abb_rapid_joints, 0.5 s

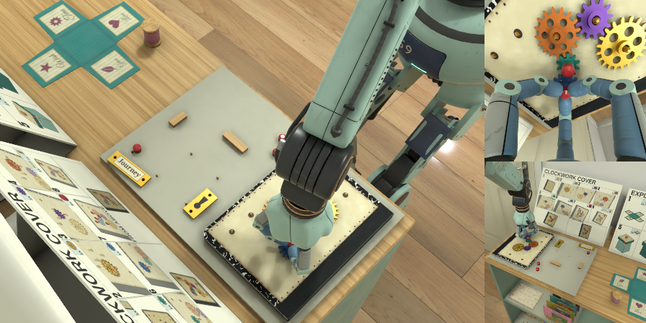R joints -20 42 81 -5 47 -100, 529 201 833, 1 -1 -100, -54 84 -1, 9, tips 0 -12 131, 11 6 131, -11 6 132. Torso joints 240. Camera 839 442 1713, -33 -39 -86, -80 60 3
MoveAbsJ [-20.2,42.2,81.4,-5.1,47.2,-99.5], vmax, fine, tool0;
g_MoveTo 9.0;
Set_thumb [0.0,-12.2,131.4];
Set_index [11.0,6.3,131.3];
Set_middle [-11.0,6.2,131.6];
Set_torso [239.9];

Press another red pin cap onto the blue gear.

MoveAbsJ [-17.8,39.6,81.4,-4.5,49.7,-102.4], vmax, fine, tool0;
g_MoveTo 18.1;
Set_thumb [0.0,-17.0,131.3];
Set_index [14.3,7.9,131.3];
Set_middle [-15.4,8.7,132.2];
